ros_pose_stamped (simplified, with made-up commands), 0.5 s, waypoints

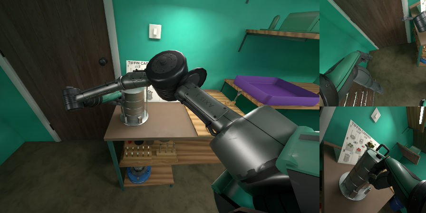R 636 -184 160, 20 -48 -86, 30 -80 52, 1, tips 14 38 124, 24 54 125, 6 54 126, -10 42 58, -22 41 52. L 458 244 330, 0 0 -100, -100 0 0, 96, tips 15 12 123, 21 -106 124, 4 -106 125, -13 -107 122, -28 -104 102. Base. Head -35 29. Camera 136 -52 498, 64 -50 -59, -57 -82 8
right_pose: {position: {x: 0.6356, y: -0.1839, z: 0.1597}, orientation: {x: 0.948, y: 0.174, z: 0.056, w: 0.261}}
right_gripper: {position: 0.0012}
right_thumb: {thumb_x: 0.0144, thumb_y: 0.0380, thumb_z: 0.1235}
right_index: {index_x: 0.0240, index_y: 0.0545, index_z: 0.1253}
right_middle: {middle_x: 0.0056, middle_y: 0.0539, middle_z: 0.1262}
right_ring: {ring_x: -0.0099, ring_y: 0.0420, ring_z: 0.0577}
right_little: {little_x: -0.0216, little_y: 0.0411, little_z: 0.0522}
left_pose: {position: {x: 0.4580, y: 0.2443, z: 0.3300}, orientation: {x: 0.707, y: -0.707, z: 0.000, w: 0.001}}
left_gripper: {position: 0.0960}
left_thumb: {thumb_x: 0.0151, thumb_y: 0.0120, thumb_z: 0.1231}
left_index: {index_x: 0.0211, index_y: -0.1057, index_z: 0.1242}
left_middle: {middle_x: 0.0040, middle_y: -0.1062, middle_z: 0.1253}
left_ring: {ring_x: -0.0125, ring_y: -0.1069, ring_z: 0.1215}
left_little: {little_x: -0.0281, little_y: -0.1044, little_z: 0.1022}
base: {forward: 0.0000, left: 0.0000, turn_left: 0.000}
head: {pan: -0.613, tilt: 0.513}

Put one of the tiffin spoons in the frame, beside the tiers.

right_pose: {position: {x: 0.6364, y: -0.1879, z: 0.1431}, orientation: {x: 0.923, y: 0.170, z: 0.069, w: 0.337}}
right_gripper: {position: 0.0000}
right_thumb: {thumb_x: 0.0154, thumb_y: 0.0419, thumb_z: 0.1225}
right_index: {index_x: 0.0231, index_y: 0.0516, index_z: 0.1250}
right_middle: {middle_x: 0.0054, middle_y: 0.0477, middle_z: 0.1234}
right_ring: {ring_x: -0.0100, ring_y: 0.0419, ring_z: 0.0579}
right_little: {little_x: -0.0216, little_y: 0.0406, little_z: 0.0525}
left_pose: {position: {x: 0.4583, y: 0.2442, z: 0.3297}, orientation: {x: 0.707, y: -0.707, z: 0.000, w: 0.001}}
head: {pan: -0.611, tilt: 0.513}
